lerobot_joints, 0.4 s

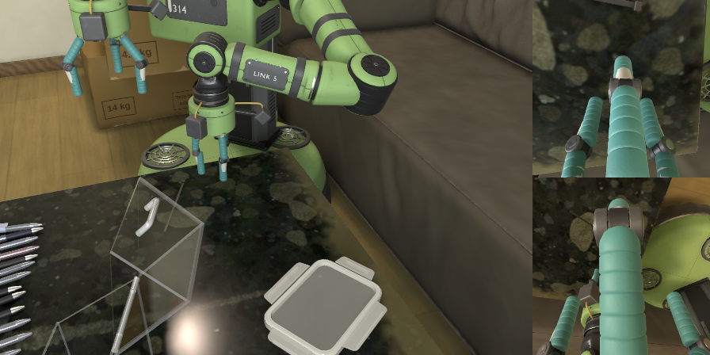R joints 108 -2 -89 64 -74 98 -113, 488 66 239, 0 0 -100, 0 -100 0, 102. L joints 54 49 -62 127 72 -103 38, 372 178 42, 0 0 -100, -53 -85 0, 44. Torso joints 293. Camera 1076 620 586, -74 -35 -57, -43 90 0
{"right_j1.pos": 107.6, "right_j2.pos": -1.6, "right_j3.pos": -89.1, "right_j4.pos": 64.4, "right_j5.pos": -74.2, "right_j6.pos": 97.9, "right_j7.pos": -112.8, "right_grip.pos": 100, "left_j1.pos": 54.2, "left_j2.pos": 49.4, "left_j3.pos": -61.6, "left_j4.pos": 127.3, "left_j5.pos": 71.7, "left_j6.pos": -103.1, "left_j7.pos": 38.1, "left_grip.pos": 43, "t1.pos": 293.0}

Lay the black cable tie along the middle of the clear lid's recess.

{"right_j1.pos": 107.6, "right_j2.pos": -1.6, "right_j3.pos": -89.1, "right_j4.pos": 64.5, "right_j5.pos": -74.2, "right_j6.pos": 97.9, "right_j7.pos": -112.7, "right_grip.pos": 100, "left_j1.pos": 63.0, "left_j2.pos": 39.1, "left_j3.pos": -70.8, "left_j4.pos": 115.5, "left_j5.pos": 71.7, "left_j6.pos": -100.0, "left_j7.pos": 31.3, "left_grip.pos": 43, "t1.pos": 292.8}
